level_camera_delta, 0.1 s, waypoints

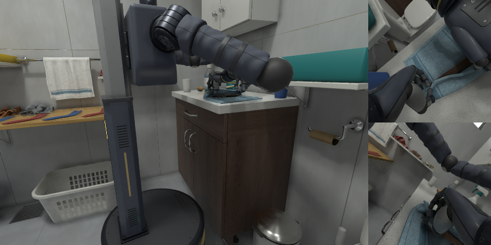R 142 103 1002, -20 85 48, -32 -52 79, 0, tips 18 41 105, 19 55 107, 6 45 63, -10 43 56, -22 42 51. L 302 105 1045, -21 84 51, -31 -55 78, 0, tips 18 -38 107, 19 -54 106, 7 -45 63, -10 -43 56, -22 -42 51. Base. Camera 1000, -1 26 97, 100 3 0

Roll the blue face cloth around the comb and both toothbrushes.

R500500499499500499501t501505498i501495496m500499502r500500500l501499500 L500502499499500499500t501492495i501505498m500501501r500500500l501501501 B500500500
